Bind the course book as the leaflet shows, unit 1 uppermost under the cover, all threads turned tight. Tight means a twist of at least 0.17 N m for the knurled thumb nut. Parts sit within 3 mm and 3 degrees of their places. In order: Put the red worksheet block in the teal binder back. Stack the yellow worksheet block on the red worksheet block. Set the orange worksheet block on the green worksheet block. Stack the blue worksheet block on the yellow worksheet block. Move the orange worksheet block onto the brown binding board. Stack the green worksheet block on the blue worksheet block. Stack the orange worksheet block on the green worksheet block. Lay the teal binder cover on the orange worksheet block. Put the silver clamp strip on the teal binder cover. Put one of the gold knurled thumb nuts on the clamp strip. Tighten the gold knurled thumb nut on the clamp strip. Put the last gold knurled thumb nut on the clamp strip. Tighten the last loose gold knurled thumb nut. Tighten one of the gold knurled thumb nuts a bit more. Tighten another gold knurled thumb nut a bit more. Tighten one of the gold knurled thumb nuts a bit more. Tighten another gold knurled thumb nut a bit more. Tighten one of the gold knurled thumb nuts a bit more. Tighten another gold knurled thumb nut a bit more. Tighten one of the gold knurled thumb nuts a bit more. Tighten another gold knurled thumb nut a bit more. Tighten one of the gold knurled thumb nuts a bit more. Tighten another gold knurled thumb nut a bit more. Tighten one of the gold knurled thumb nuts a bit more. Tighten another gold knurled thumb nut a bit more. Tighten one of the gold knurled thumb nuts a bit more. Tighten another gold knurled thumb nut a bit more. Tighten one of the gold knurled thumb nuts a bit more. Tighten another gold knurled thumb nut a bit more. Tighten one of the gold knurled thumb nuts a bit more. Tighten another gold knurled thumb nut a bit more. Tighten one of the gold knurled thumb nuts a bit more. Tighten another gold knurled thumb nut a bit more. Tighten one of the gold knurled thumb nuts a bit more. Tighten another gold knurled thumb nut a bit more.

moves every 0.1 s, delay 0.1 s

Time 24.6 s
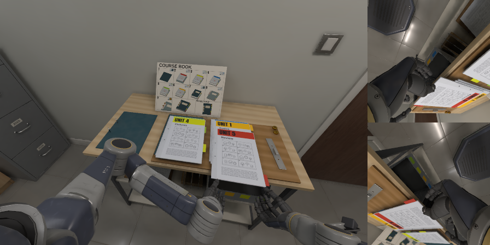C542 R575640306483526595505597475026t515526624i521567625m504567625r487568622l473570609e628562221 L530640314549526583513403522026t515474624i521432626m504432625r488432622l473430609e450596317

R497500502 L502500501
R493500511 L509500508
R490500518500501500500 L513500514
R491499522 L513500518
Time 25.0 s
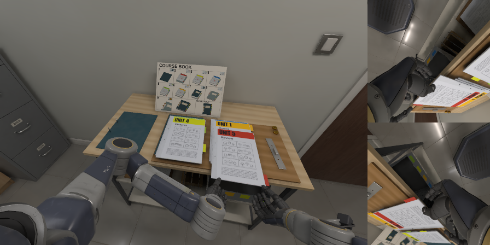C542 R573641310484526595504597475026t515526624i521567625m504567625r487568622l473570609e629564227 L534640318549526584513403522026t515474624i521432626m504432625r488432622l473430609e451595318

R494499522 L510499520499501500500
R499498521 L506498520
R501497518 L503497517
R501494512 L501495511
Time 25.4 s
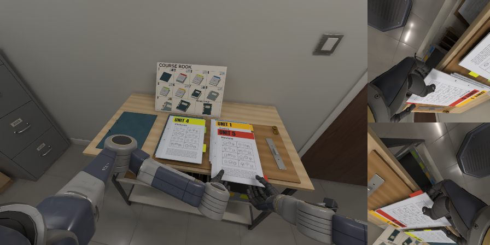C542 R573640320484526595504597475026t515526624i521567625m504567625r487568622l473570609e628563238 L538640326549526583513404523026t515474624i521432626m504432625r488432622l473430609e451593319

R500492505 L500493505
R500492501500500500500 L499492502
R499493499 L499493500501500500500
L499496499
